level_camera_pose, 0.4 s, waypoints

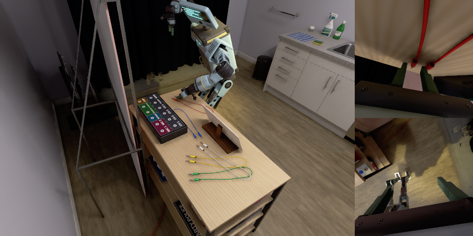R -63 719 2110, 0 100 0, -24 0 97, 110. L 15 1059 1487, -58 69 44, -60 0 -80, 33. Base. Camera 1086, 0 66 75, 100 0 0
R484680777500600500476500597110 L504765622442569544440500420033 B500500500

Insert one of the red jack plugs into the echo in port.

L504769622
